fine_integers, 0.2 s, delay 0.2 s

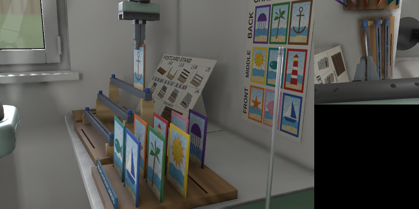R 501 -99 321, -2 0 -100, -100 -5 2, 2. Base. Camera 226 -974 348, 35 91 -22, 93 -35 0
50064,-9913,32092,22646,-21527,-224,170,0,0,0

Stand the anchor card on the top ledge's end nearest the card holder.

50072,-9905,31990,22608,-21498,-34,2833,7,-2,0
